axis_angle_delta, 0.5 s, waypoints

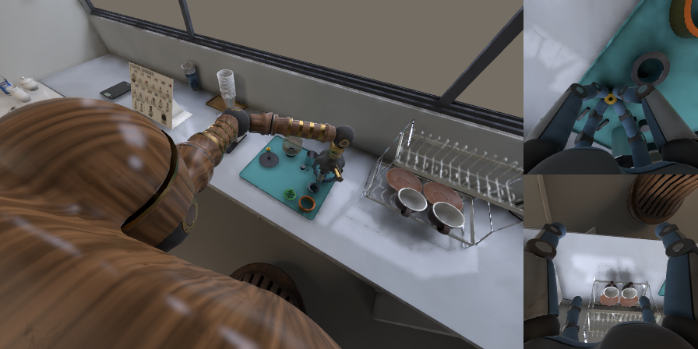R 365 -470 1302, 0 0 -100, 61 79 0, 195, tips 0 -110 179, 109 0 179, 0 109 179, -109 0 179. L 686 75 904, 0 0 -100, -100 8 0, 19, tips 0 19 179, 19 0 178, 1 -19 178, -19 0 178. Base. Camera 95 39 1655, 47 33 -82, 57 -82 0

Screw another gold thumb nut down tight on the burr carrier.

right position: 0.0 0.0 0.0; rotation: -0.99 -0.15 -0.07 0.1; middle: 0.0 0.0 0.0; ring: 0.0 0.0 0.0
left position: 0.0 0.0 1.0; gripper: 0.4; thumb: 0.0 -1.1 -0.6; index: -1.6 0.0 -0.9; middle: -0.1 1.7 -0.9; ring: 1.6 0.0 -0.9
